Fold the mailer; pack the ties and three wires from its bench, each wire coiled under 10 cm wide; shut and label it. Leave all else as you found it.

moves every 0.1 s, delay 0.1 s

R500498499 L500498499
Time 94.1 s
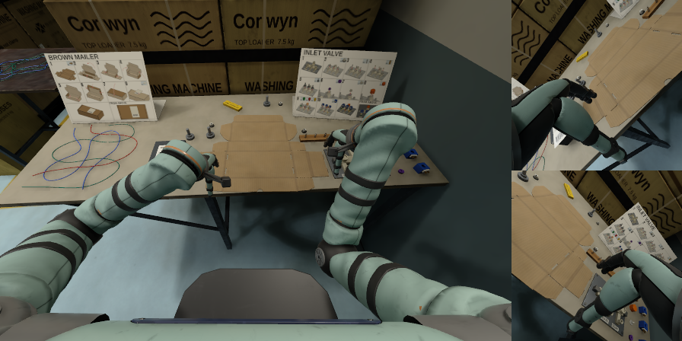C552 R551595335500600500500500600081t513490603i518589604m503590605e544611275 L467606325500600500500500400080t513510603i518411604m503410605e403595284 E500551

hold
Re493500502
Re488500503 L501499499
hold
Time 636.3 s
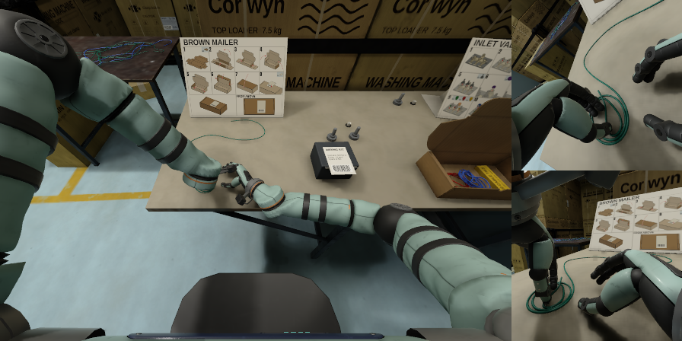C553 R471627339418555517498468595035t513516604i518563605m504564605e576598287 L454628334500600500571500429019t513475603i518443605m503443605e431522308 E500549

L500481499500453500500i500497500
Rt498498500 L501477500500452500500t500506501
L502478502500448500500m500499500
L503482505500444500500e501515504
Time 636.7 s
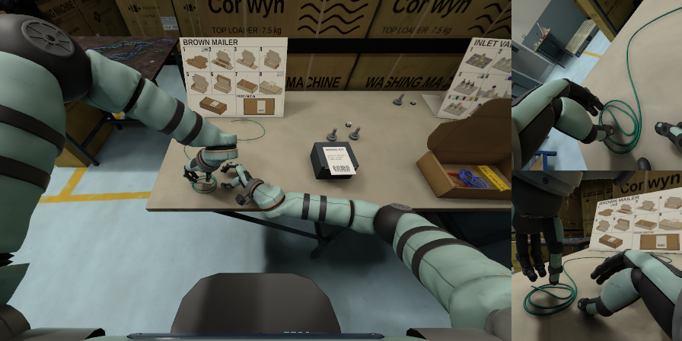C553 R471627339418555517498467595035t513516604i518563605m504564605e576598287 L454620335501600501600500493026t513480605i518441605m503441606e434523308 E500549

L504484506499443500500
L504484506499443500500
L504483506500443500500
L503485505500444500500
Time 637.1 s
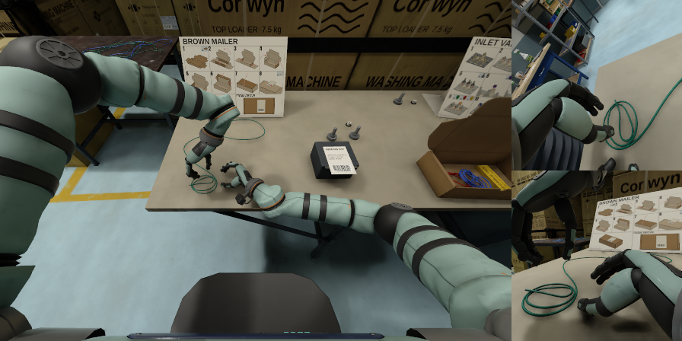C553 R471626339418555517498468595036t513515604i518563605m504564605e576598287 L456613337500600500570500572028t513481605i518441605m503440605e433528309 E500549

Rt498499500 L502487504500444499500
L502490503500444499500
L500495501500444500500
Rt497499500 L499498499500444500500
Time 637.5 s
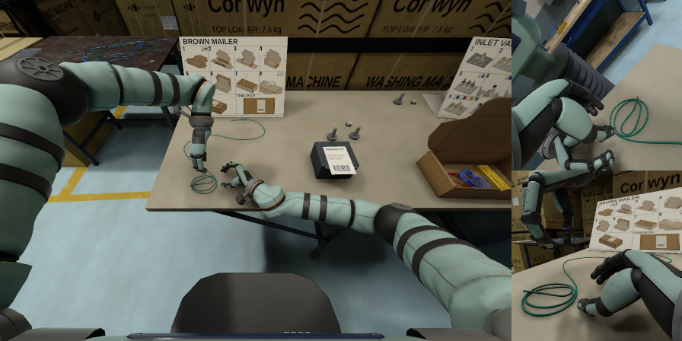C553 R471626339418555517498468595036t513515604i518563605m504564605e576598287 L457609339500600500491500600028t513481605i518441605m503440605e424534309 E500549

L499499499500443499500
L499498499500450499500
Rt497499501 L500498498500472499500
L501498498501491499500
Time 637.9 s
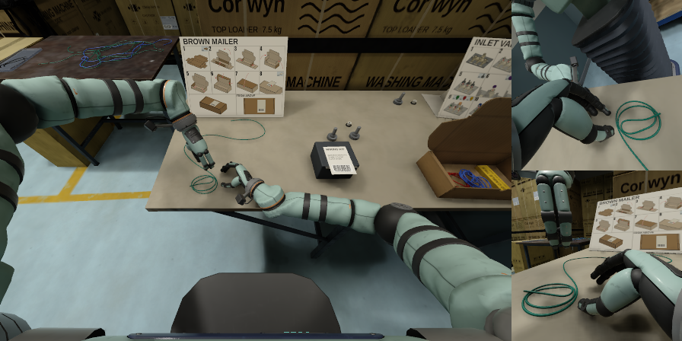C553 R471626339418555517498468595035t512516604i518563605m504564605e577598287 L457609340500600499425500566028t513481605i518441605m503440605e406537303 E500549

hold
Rt498498500
L500501499500494500500t500495500i500503500m500504500
L500505498500475500500t500494500i500504500m500505500
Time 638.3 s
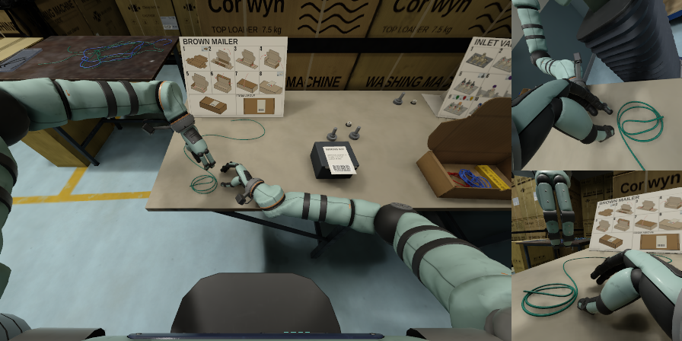C553 R471626339418555517498468595035t513516605i518563605m504564605e576598287 L457609339500600500422500563027t513481605i518441605m503440605e403537302 E500549

L500508496500458500500t500494500m500505500
L499510496500450500500i500504500m500504500e472494479
L500509496501450499500i499500500m500501499
Rt497498499 L501508496501453500500t500492498i499504499m500503499
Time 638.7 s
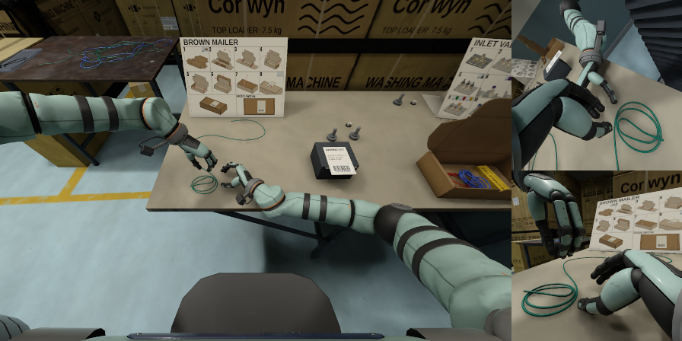C553 R471627339418555517498468595035t513516605i518563605m504564605e577598287 L457614339499600500400499505016t513475605i518445605m503446605e393537295 E500549

L502509496501456500500t500499500i500502500m500501500
L503506497501466499500t500495499i500503500m500502500
L504503497500477498500t500503501i501500501m500500501
L502502497500482499500e549460515
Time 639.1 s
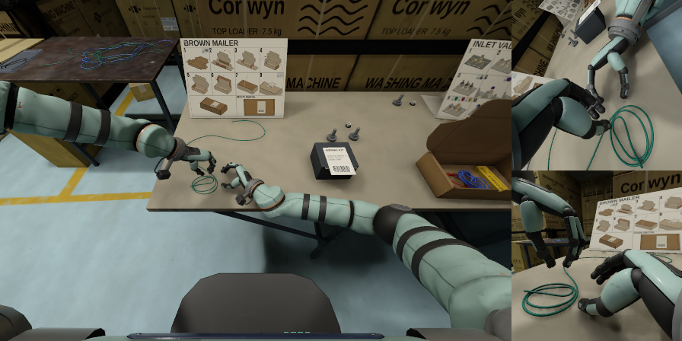C553 R471627340418555517498468595035t513515604i518563605m504564605e576598287 L458618338500600500413500450010t513471604i517448605m503448605e396524294 E500549

L500501498500483500500e540474511
L500501500501482501500e521491506
L500502499501480501500t500501500e512496504
L500505498500470500500e516500507
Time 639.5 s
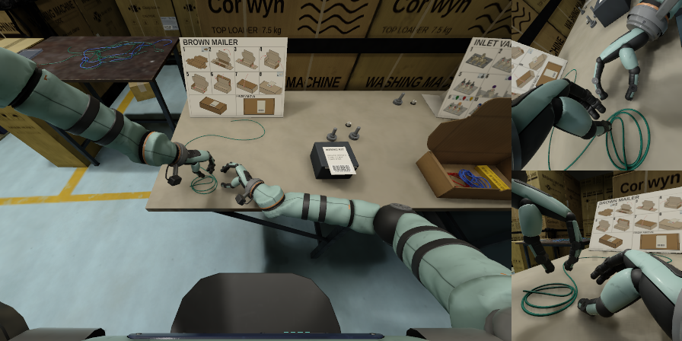C553 R471627339418555517498468595035t513515604i518563605m504564605e576598287 L458618338501600501430501428013t513473605i518447606m503447606e410512298 E500549

Rt497499501 L501508497499459500500e519505510
L501510496499453500500e511515511
L501510496500450500500e504527512
L500506497500449501500e501534512
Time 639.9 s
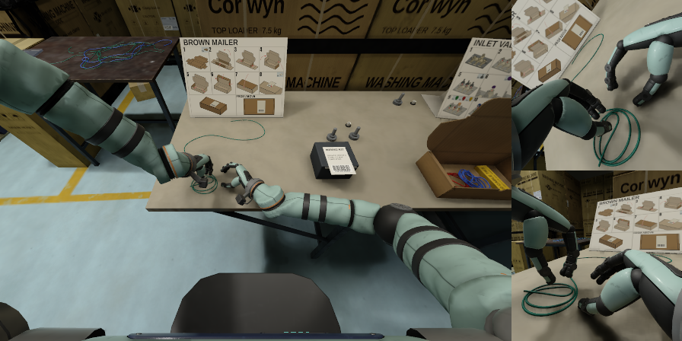C553 R471627339418555517498468595035t513516605i518563605m504564605e576598287 L458622337501600500485500401014t513474605i518447606m503447606e416515302 E500549

Rt497498500 L500503498500450501500e501535511
L501507498500466500500e498534508
L501514498500488499500t500501500m500499500e494532504
L500511499501516499500t500507500i499494500m500493500e480519496
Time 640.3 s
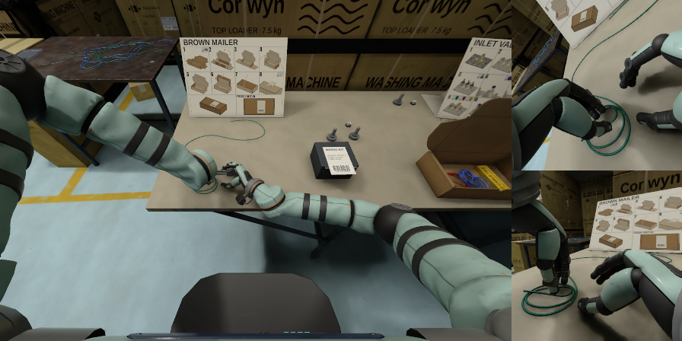C553 R471627339418555517498468595035t513516605i518563605m504564605e576598287 L458626336500600500542500409014t513474605i518447606m503447606e415529306 E500549

L498504499501541500500t500512500i499488500m500488500e467506487
L498500498500553500500t500512500i500488500m500491500e461498481
L497500498500556499500t499511500i500489500m500490500e468493481
L498500498500557499500t499509500i500492500m500492500
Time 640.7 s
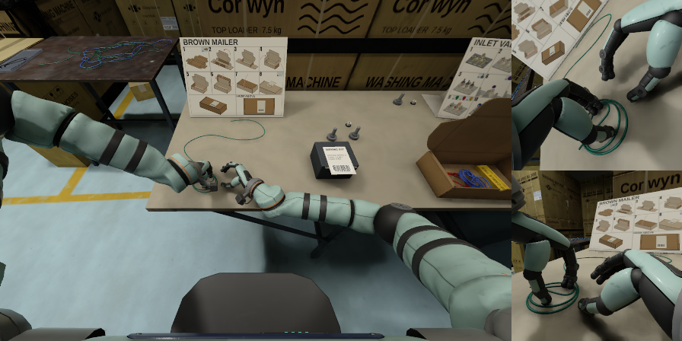C553 R471626339418555517498468595035t512516605i518563605m504564605e576598287 L457628336499600500483500401032t513483605i517438605m503439605e404532302 E500549

Rt498497499 L498500498500557499500t499509500
L498499498500557499500i501495500m500495500
L498499497500557500500t498508500i501496500
L498499497499557500500e513504508
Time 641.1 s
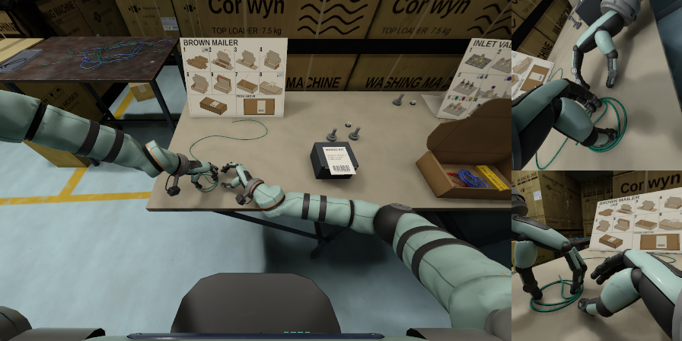C553 R471627340418555517498468595035t513515604i518563605m504564605e576598287 L456628336500600501414500448041t514487604i517433605m503432605e399528298 E500549

L497500497499557500500m500499500
L496500497499557501500t499499500i500499500
Rt497498501 L497499498499557501500t500492499i500504500m500502500
L498500498499556500500t500486498i500508499m500504499
